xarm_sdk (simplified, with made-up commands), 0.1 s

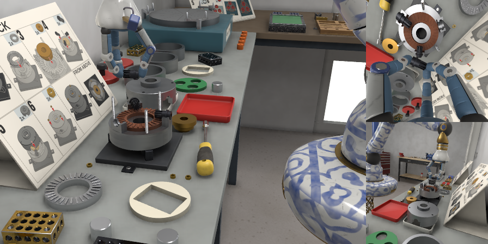R 582 -31 162, 0 1 -100, 99 17 1, 20, tips 0 -42 146, 6 3 146, -5 3 146. Base. Camera 264 733 426, 21 -88 -42, -97 -24 0
arm.set_servo_cartesian([582.4, -31.3, 162.2, 179.6, -0.7, 99.7])
arm.set_gripper_position(122)
arm.move_thumb(0.0, -42.3, 146.4)
arm.move_index(5.8, 2.6, 145.7)
arm.move_middle(-5.2, 2.7, 146.0)
base.move(0.0, 0.0, 0.0)

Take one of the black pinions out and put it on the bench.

arm.set_servo_cartesian([589.1, -43.6, 162.9, 179.8, -0.2, 126.2])
arm.set_gripper_position(110)
arm.move_thumb(0.0, -28.4, 143.7)
arm.move_index(-9.2, -5.4, 135.2)
arm.move_middle(10.6, -6.2, 135.3)
base.move(0.0, 0.1, 0.0)
